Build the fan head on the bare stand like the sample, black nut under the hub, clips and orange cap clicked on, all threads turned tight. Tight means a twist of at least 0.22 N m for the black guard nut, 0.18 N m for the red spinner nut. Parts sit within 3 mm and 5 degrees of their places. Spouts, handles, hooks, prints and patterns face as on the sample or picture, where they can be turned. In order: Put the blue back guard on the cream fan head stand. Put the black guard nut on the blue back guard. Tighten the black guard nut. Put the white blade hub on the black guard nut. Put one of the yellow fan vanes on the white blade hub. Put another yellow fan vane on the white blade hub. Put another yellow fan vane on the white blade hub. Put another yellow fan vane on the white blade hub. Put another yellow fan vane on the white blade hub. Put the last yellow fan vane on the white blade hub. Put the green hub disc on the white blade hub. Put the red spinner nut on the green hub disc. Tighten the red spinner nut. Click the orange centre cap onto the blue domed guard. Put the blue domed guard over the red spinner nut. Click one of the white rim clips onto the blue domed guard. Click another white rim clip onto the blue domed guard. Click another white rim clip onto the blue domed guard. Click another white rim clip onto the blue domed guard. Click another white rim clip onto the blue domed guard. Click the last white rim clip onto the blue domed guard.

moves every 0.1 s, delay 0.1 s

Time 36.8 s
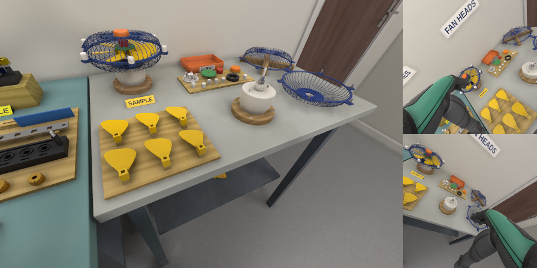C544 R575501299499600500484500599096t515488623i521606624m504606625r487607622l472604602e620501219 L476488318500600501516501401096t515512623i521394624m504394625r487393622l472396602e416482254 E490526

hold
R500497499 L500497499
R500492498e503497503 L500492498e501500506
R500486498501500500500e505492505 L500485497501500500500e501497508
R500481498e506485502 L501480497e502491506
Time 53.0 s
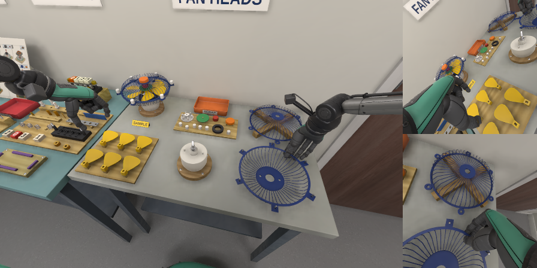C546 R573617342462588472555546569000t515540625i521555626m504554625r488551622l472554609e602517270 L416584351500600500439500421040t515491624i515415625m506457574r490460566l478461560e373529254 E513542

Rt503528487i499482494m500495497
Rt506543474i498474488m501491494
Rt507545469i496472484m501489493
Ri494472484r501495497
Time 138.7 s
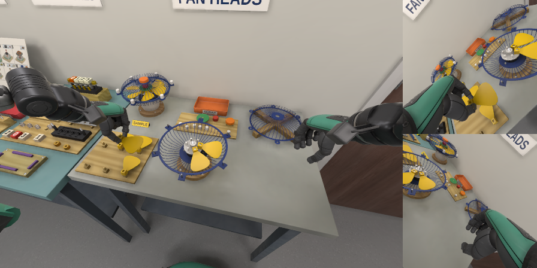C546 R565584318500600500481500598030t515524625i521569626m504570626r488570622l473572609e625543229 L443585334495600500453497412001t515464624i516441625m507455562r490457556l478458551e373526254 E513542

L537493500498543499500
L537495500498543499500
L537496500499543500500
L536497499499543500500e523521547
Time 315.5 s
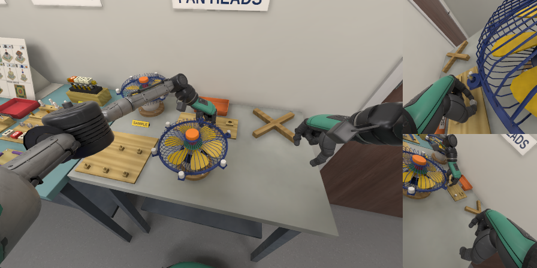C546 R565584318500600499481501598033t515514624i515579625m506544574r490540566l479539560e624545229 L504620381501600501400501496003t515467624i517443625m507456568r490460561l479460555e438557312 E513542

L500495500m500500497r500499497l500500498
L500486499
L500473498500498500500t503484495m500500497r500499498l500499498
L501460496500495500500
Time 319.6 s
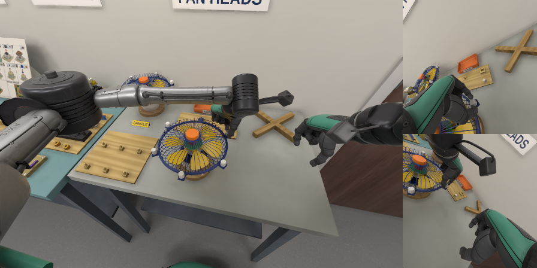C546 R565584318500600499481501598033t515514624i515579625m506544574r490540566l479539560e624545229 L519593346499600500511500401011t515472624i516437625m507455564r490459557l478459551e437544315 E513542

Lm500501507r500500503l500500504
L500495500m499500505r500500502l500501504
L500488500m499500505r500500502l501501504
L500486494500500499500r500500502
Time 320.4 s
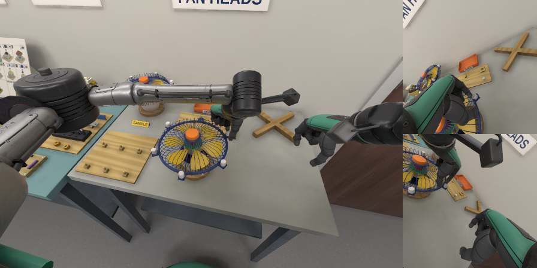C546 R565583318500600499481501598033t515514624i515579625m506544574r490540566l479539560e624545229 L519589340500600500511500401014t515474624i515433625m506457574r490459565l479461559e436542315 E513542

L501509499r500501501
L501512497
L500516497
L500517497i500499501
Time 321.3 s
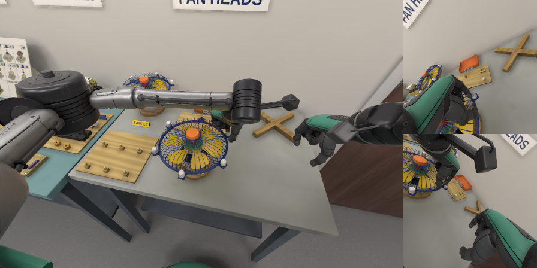C546 R565583318500600499481500598033t515514624i515579625m506544574r490540566l479539560e625545230 L520590340501600504512503401014t515474624i515433625m506457574r490460566l478461560e436543316 E513542

L500485502499502500500
L503476515500510500500i500500501e492486500
L505478525499520500500i500501500e487485499
L506495535499529500500e482495497
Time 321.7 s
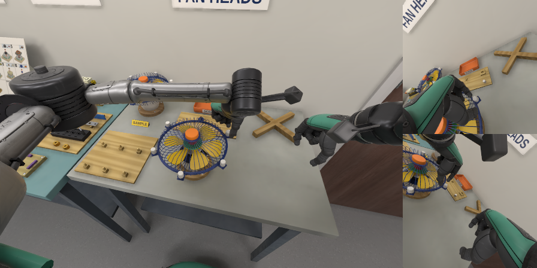C546 R565583318500600499481501598033t515514624i515579625m506544574r490540566l479539560e624545228 L520585342501600504506503400015t515474624i515431626m506457574r490460566l478461560e434540315 E513542

L507512542499534500500i500501499e485503497
L508525544499535500500
L508533542499533500500
L507539536500529500500
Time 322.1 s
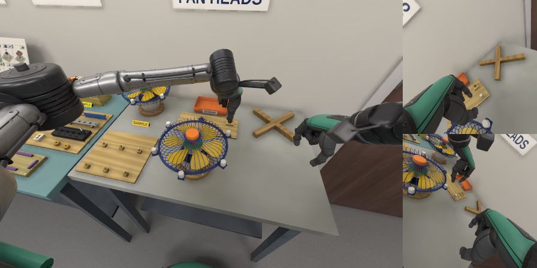C546 R565583318500600499481501598033t515514624i515579625m506544574r490540566l479539560e624545229 L524590361501600500454501411014t515474624i515433625m506456574r490460566l478461560e430542314 E513542

L506542529501525499500
L504542521501518499500
L502538514500511500500
L501529507500506500500
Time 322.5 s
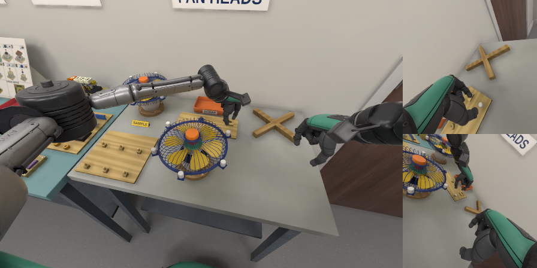C546 R565583318500600499481501598033t515514624i515579625m506544574r490540566l479539560e624545229 L526605372501600500429501429014t515474624i515433625m506456574r490460566l478461560e434548314 E513542

L501520502e504506499
L501510500
hold
hold
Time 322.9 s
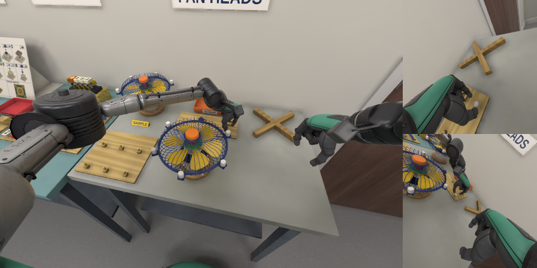C546 R565583318500600499481501598033t515514624i515579625m506544574r490540566l479539560e624545229 L526614374501600500426500433014t515474624i515433625m506456574r490460566l478461560e437551314 E513542

hold
L499508500
L499514500500501500500
L499515499
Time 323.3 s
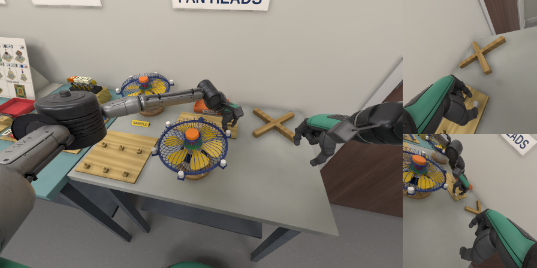C546 R565583318500600499481501598033t515514624i515579625m506544574r490540566l479539560e624545229 L526617374501600500425501433014t515474624i515433625m506456574r490460566l478461560e437553313 E513542

L499512500
L500506500
hold
hold
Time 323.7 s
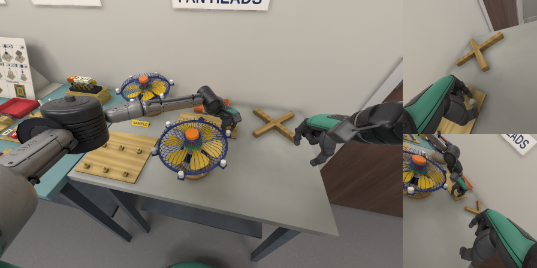C546 R565583318500600499481501598033t515514624i515579625m506544574r490540566l479539560e624545229 L526620374501600500425501434014t515474624i515433625m506456574r490460566l478461560e438554313 E513542

hold
L500500500t500496500i500505500
hold
Lt500496500i500505500
Lt499496500i500505500
Li500505500
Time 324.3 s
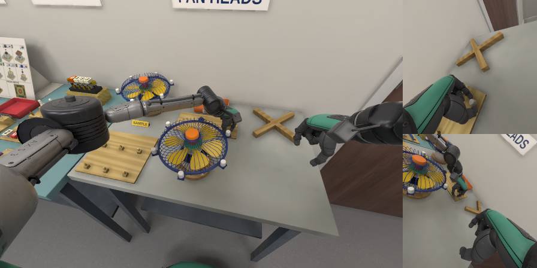C546 R565583318500600499481501598033t515514624i515579625m506544574r490540566l479539560e624545229 L526620374501600500425501434008t515470624i515438625m506456574r490460566l478461560e438555313 E513542

Lt500496500i501505500
Lt501500500i500501500
Lt501494498i501507497m500500499r500500499l501500499
Lt501487496i502513495m500500497r500500497l501500497
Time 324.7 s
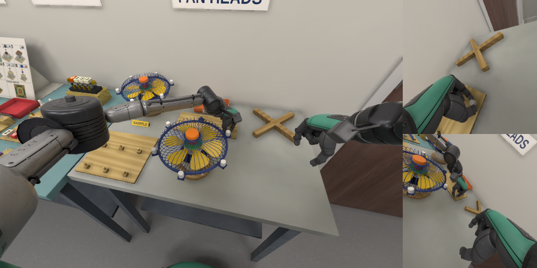C546 R565583318500600499481501598033t515514624i515579625m506544574r490540566l479539560e624545229 L526620374501600500425501434005t515468625i516441626m506456574r490460566l478461560e438555313 E513542

Lt502483494i503516494
Lm500500497r500500497l501500497
Lm500500497r500500497l501500497
Lm500500497r500500497
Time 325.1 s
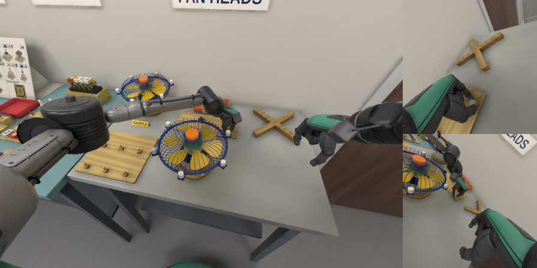C546 R565583318500600499481501598033t515514624i515579625m506544574r490540566l479539560e624545229 L526620374501600500425501434002t515466624i517442625m506456571r490460563l479461557e438555313 E513542

Li502516494m500500497r500500497l500500498
hold
L500495500m500500497r500499497l500499498
L499487500
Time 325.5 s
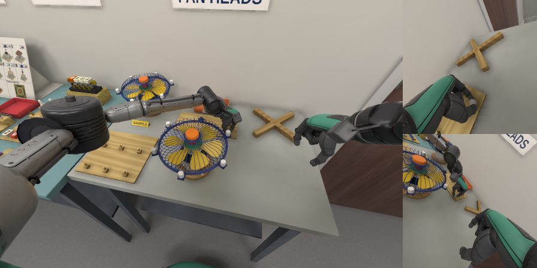C546 R565583318500600499481501598033t515514624i515579625m506544574r490540566l479539560e624545229 L526620374501600500425501434002t515466624i516442625m506456568r491460559l479461554e438555313 E513542

L497476499500503500500t502485495m500500497
L492464497500507500500m500500497r499499499l500499499
L484456495500515500500
L475453492500524500500e474480499
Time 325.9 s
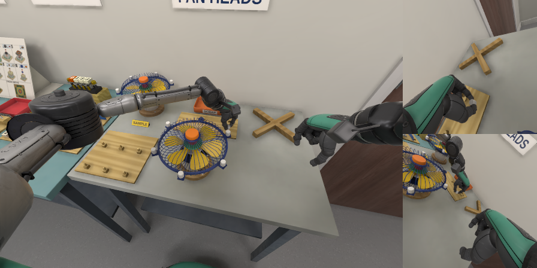C546 R565583318500600499481501598033t515514624i515579625m506544574r490540566l479539560e624545229 L525610373501600500422501437002t515466624i516442625m506456564r490459557l479460552e434551313 E513542

L468454490500531500500m500499499r500499499l500499499e473484496
L462458489500537500500
L461468488499539500500
L463479489499537500500
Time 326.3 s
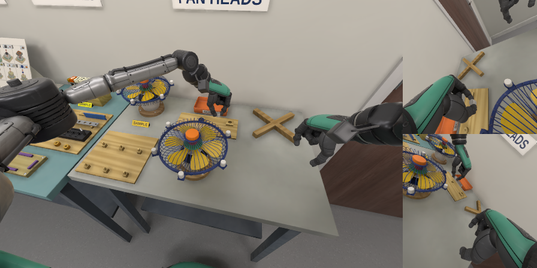C546 R565584318500600499481501598033t515514624i515579625m506544574r490540566l479539560e624545229 L512591370500600502403501476003t515466624i516442625m506455563r490458556l478458551e423545312 E513542

L471492491499529500500
L482505494499519500500
L490509496499510501500
L496505499499504501500
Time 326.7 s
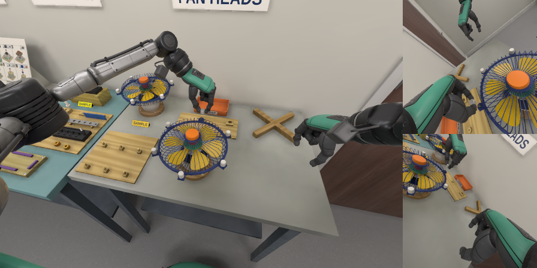C546 R565584318500600499481501598033t515514624i515579625m506544574r490540566l479539560e624545229 L499587366501600501402501518003t515466624i516442625m506455563r490458556l478458551e420545311 E513542

hold
hold
hold
L500501499500500499500
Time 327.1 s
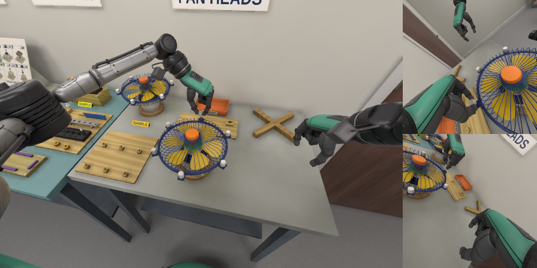C546 R565584318500600499481501598033t515514624i515579625m506544574r490540566l479539560e624545229 L498589366500600500402500522003t515466624i516442625m506455563r490458556l478458551e421546311 E513542

L500503499501500497500
L500505500501500496500
L500506500
L500505500
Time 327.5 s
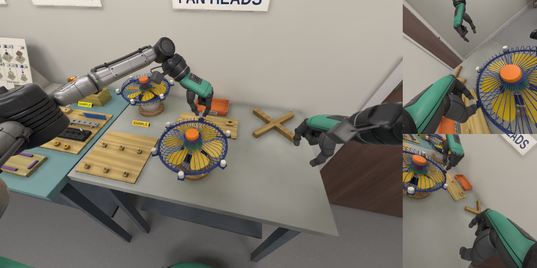C546 R565584318500600499481501598033t515514624i515579625m506544574r490540566l479539560e624545229 L498590365504600501402504522003t515466624i516442625m506455563r490458556l478458551e420547311 E513542

L500505500
L500506500
L500505500
hold
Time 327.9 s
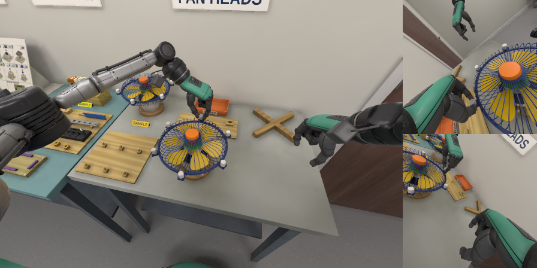C546 R565584318500600499481501598033t515514624i515579625m506544574r490540566l479539560e624545229 L498593366504600501402504522003t515466624i516442625m506455563r490458556l478458551e420549310 E513542

hold
Lt502488496i502513495r500499500
Lt501495499i501505499
Lt500501500i500499500r500501500
Lt500501500i500499500r500501500
Lt500502500i500498500
Lt500502500
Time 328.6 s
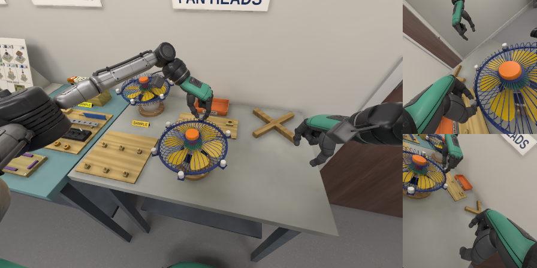C546 R565584318500600499481501598033t515514624i515579625m506544574r490540566l479539560e624545229 L498593366504600501402504522006t515468624i516440626m506455563r490459556l478458551e420549310 E513542

Lt500505500i499494500m500500501r500500501l500500501
L500499500i499494500m500501505r500500503l500501503
Lm500501504r500501503l501503504
Li499498500m500501507r500501506l501502505
L500495499m500500504r500501505
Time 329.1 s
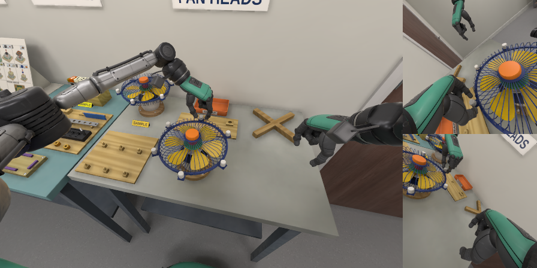C546 R565584318500600499481501598033t515514624i515579625m506544574r490540566l479539560e624545229 L498593366504600501402504522013t515473624i516434626m506456566r490459559l478460554e420549310 E513542

L500486499m500499504r500500504l500500503
L494485502500500501500m500500502e497490501
L485492506500500503500m500500502r500500502l500500502
L483499506499500503500m500500502
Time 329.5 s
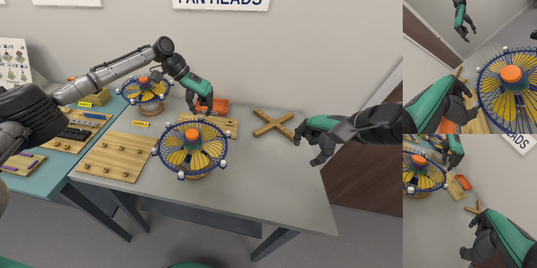C546 R565584318500600499481501598033t515514624i515579625m506544574r490540566l479539560e624545229 L497589366504600501402503522014t515473624i515433626m506456571r490460564l479461558e419546311 E513542

L491503504m500500502
L498506501r500500501
L499509500m500500501
L498512500i500499500
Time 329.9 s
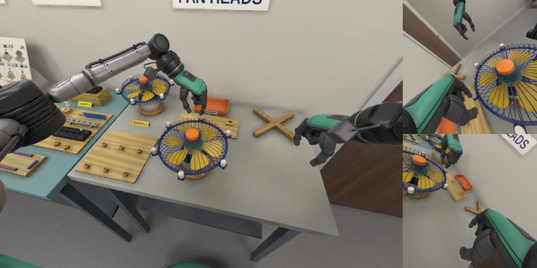C546 R565583318500600499481501598033t515514624i515579625m506544574r490540566l479539560e624545229 L493589368501600500402501522013t515473624i515433626m506456573r490460566l479461559e419546310 E513542

L497516500
L497518501
Li500497501
hold
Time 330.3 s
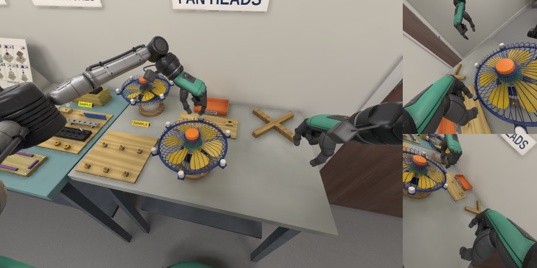C545 R565583318500600500481500598033t515514624i515579625m506544574r490540566l479539560e624545230 L493590368503600501402503522013t515473624i515435624m507456574r490460566l479461559e419547311 E513542

Li500496501
Li500496502
L497506500500500502500i500495502
L499489499500500501500
L491478497500496500500i500496501
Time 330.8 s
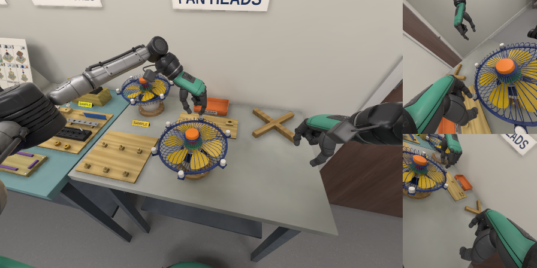C546 R565583318500600499481500598033t515514624i515579625m506544574r490540566l479539560e624545229 L493590368504600501402503522014t515473624i515433625m507456574r490460566l479461559e418547311 E513542

L473475493501488500500i499500500e466489485
L455484489500481501500i500502499e451490473
L445491487500477501500i500503499e447491465
L442496486499475500500e449491459
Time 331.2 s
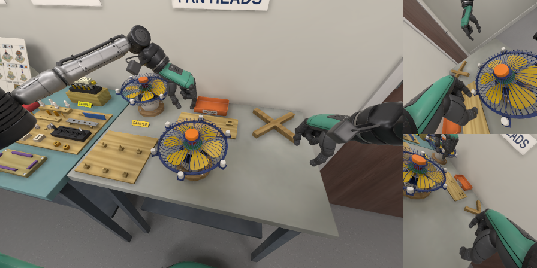C546 R565583318500600499481501598033t515514624i515579625m506544574r490540566l479539560e624545229 L482582365503600502400503505015t515473624i515431626m507456574r490460566l479461559e405543304 E513542

L442498487499475500500
L442499488499475501500
L442500487499475501500
L442500487499475500500
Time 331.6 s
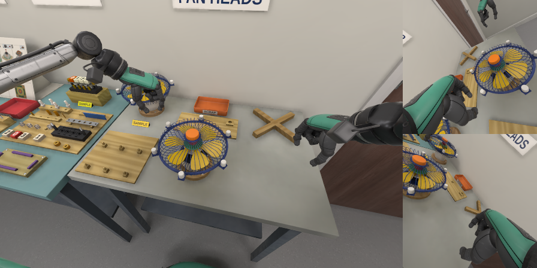C546 R565583318500600499481501598033t515514624i515579625m506544574r490540566l479539560e624545229 L457580360502600502405502468014t515473624i515433625m507456574r490460566l479461559e385539285 E513542

L442501487499475500500
L444503488499476501500
L449504489499478501500
L460505491499483501500
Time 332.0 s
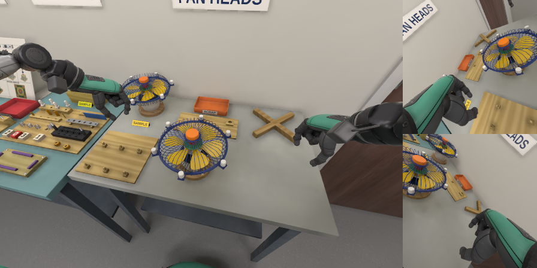C546 R565583318500600499481501598033t515514624i515579625m506544574r490540566l479539560e624545229 L431581354501600502424502435014t515473624i515433625m507456574r490460566l479461559e375532264 E513542

L472507494500488501500
L485506497500493500500
L494503499
hold
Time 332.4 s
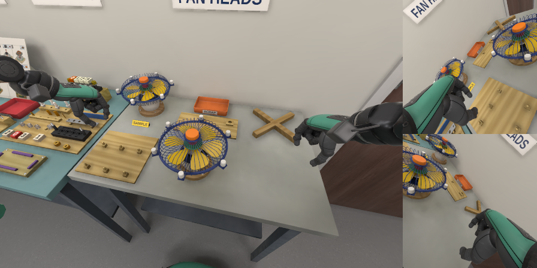C546 R565583318500600499481501598033t515514624i515579625m506544574r490540566l479539560e624545229 L418584351501600502438502421014t515473624i515433625m507456574r490460566l479461559e373529255 E513542

hold
hold
hold
hold
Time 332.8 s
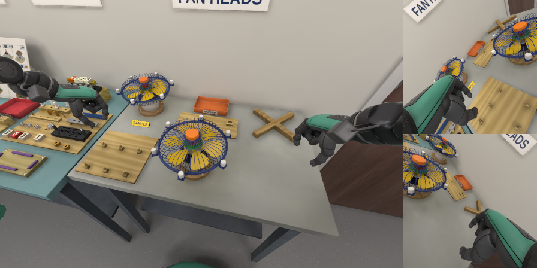C546 R565583318500600499481501598033t515514624i515579625m506544574r490540566l479539560e624545229 L418584351501600501438501421014t515473624i515433625m507456574r490460566l479461559e373529255 E513542

hold
hold
hold
hold
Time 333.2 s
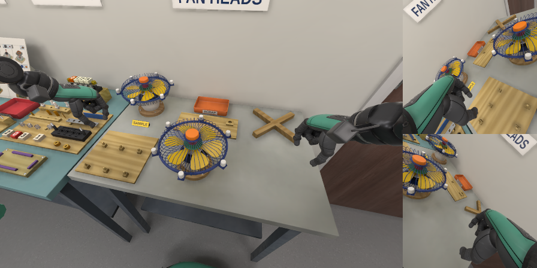C546 R565583318500600499481501598033t515514624i515579625m506544574r490540566l479539560e624545229 L418584351501600501438501421014t515473624i515433625m507456574r490460566l479461559e373529255 E513542

done
